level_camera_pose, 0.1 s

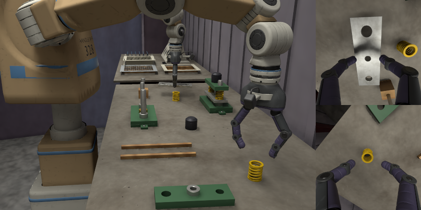R 221 280 587, 0 100 0, -77 0 64, 55, tips 0 -36 146, 0 35 147. L 80 302 1321, 0 100 -1, -9 -1 -100, 47, tips 0 31 146, 0 -33 146. Base. Camera 360, 0 30 95, 100 0 0
R555570397500600500423500564055t500500500i500500500 L520575580500600499491499400047t500500500i500500500 B500500500

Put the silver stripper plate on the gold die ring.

L520569580500600499488499401032t500469489i500544481
